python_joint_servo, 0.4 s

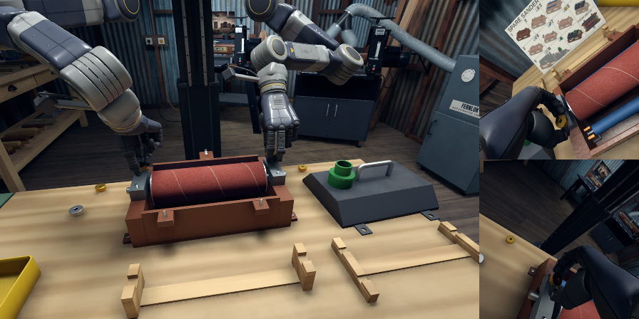R joints 27 81 -103 68 114 -100 -133, 425 -153 119, -1 2 -100, -99 11 1, 26, tips 15 26 124, 24 68 125, 6 68 125, -10 40 66, -21 39 59. L joints 59 55 -104 120 21 -80 63, 425 146 120, -1 0 -100, -100 2 1, 26, tips 15 -27 125, 24 -67 125, 6 -68 125, -10 -40 66, -21 -39 60. Torso joints 677. Base. Camera 936 -27 397, -86 16 -48, 19 98 0
right.servo_j([0.477, 1.409, -1.790, 1.181, 1.989, -1.744, -2.325])
right.gripper.move(0.026)
right.move_thumb(0.015, 0.026, 0.124)
right.move_index(0.024, 0.068, 0.125)
right.move_middle(0.006, 0.068, 0.125)
right.move_ring(-0.010, 0.040, 0.066)
right.move_little(-0.021, 0.039, 0.059)
left.servo_j([1.031, 0.965, -1.810, 2.100, 0.366, -1.390, 1.103])
left.gripper.move(0.026)
left.move_thumb(0.015, -0.027, 0.125)
left.move_index(0.024, -0.067, 0.125)
left.move_middle(0.006, -0.068, 0.125)
left.move_ring(-0.010, -0.040, 0.066)
left.move_little(-0.021, -0.039, 0.060)
torso.move(0.677)
base.move(0.000, 0.000, 0.000)

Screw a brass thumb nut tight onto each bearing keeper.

right.servo_j([0.332, 1.467, -1.875, 1.208, 1.864, -1.839, -2.714])
right.gripper.move(0.020)
right.move_thumb(0.015, 0.028, 0.124)
right.move_index(0.024, 0.067, 0.125)
right.move_middle(0.006, 0.061, 0.125)
right.move_ring(-0.010, 0.041, 0.066)
left.servo_j([0.733, 0.794, -1.632, 2.000, 0.154, -1.885, 1.551])
left.gripper.move(0.019)
left.move_thumb(0.015, -0.027, 0.124)
left.move_index(0.024, -0.059, 0.125)
left.move_middle(0.006, -0.066, 0.125)
